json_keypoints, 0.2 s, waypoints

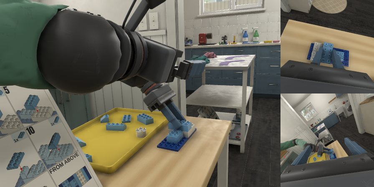R 826 -321 275, 40 91 -12, 85 -41 -33, 110. L 833 -62 47, 60 -23 -77, -36 -93 0, 30. Base. Camera 851 -747 314, -18 95 -24, 98 17 -7
{"right": {"points": [778.0, -429.7, 289.8, 770.6, -293.6, 297.0, 880.8, -347.4, 253.9]}, "left": {"points": [760.9, -34.0, 139.0, 823.7, -85.1, 47.0, 841.8, -38.0, 47.0]}, "base": [0.0, 0.0, 0.000]}

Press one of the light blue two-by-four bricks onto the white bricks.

{"right": {"points": [778.9, -430.2, 289.9, 771.6, -294.1, 297.1, 881.8, -347.9, 254.1]}, "left": {"points": [763.3, -35.1, 129.1, 829.8, -71.2, 35.4, 837.0, -52.4, 35.4]}, "base": [0.0, -0.1, 0.000]}
